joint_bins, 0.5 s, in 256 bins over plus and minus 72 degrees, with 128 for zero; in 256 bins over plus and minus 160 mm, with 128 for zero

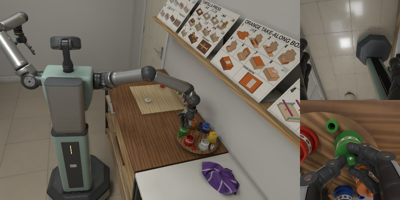R joints 43 136 -111 63 -46 57 17, -166 -797 118, 7 1 -100, 96 27 7, 12, tips 0 -14 144, 23 3 145, 0 16 147, -23 3 144. L joints -18 147 21 87 -84 53 -159, 489 413 319, 0 0 -100, 0 -100 0, 126, tips 0 76 145, 23 -74 147, 0 -74 147, -23 -74 147. Torso joints 685. Base. Camera -1219 -258 1104, 79 -19 -58, -15 -98 12

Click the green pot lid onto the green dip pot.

128 128 128 128 128 128 128 40 128 119 130 128 132 128 128 139 131 128 132 128 128 128 128 128 128 128 128 255 128 128 128 128 128 128 128 128 128 128 128 128 128 128 128 128
